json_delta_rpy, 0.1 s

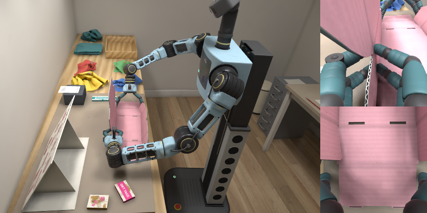R 472 -166 833, -4 53 -85, 100 6 -1, 112, tips 18 -82 121, 19 95 113, -19 82 121, -19 -81 122. L 541 115 861, 17 -96 -23, -98 -15 -9, 0, tips 19 6 126, 19 -7 128, -19 -3 126, -19 10 128. Base. Camera 403 1038 1669, -8 -82 -57, -100 4 8

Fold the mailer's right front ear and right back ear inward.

{"right": {"position": {"x": -0.2, "y": 2.1, "z": 2.3}, "rotation": {"roll": -0.8, "pitch": -0.1, "yaw": -0.2}, "thumb": {"thumb_x": 0.0, "thumb_y": 2.7, "thumb_z": 1.1}, "index": {"index_x": 0.0, "index_y": -4.2, "index_z": 3.2}, "middle": {"middle_x": 0.0, "middle_y": -4.2, "middle_z": 2.0}, "ring": {"ring_x": 0.0, "ring_y": 4.2, "ring_z": 2.3}}}
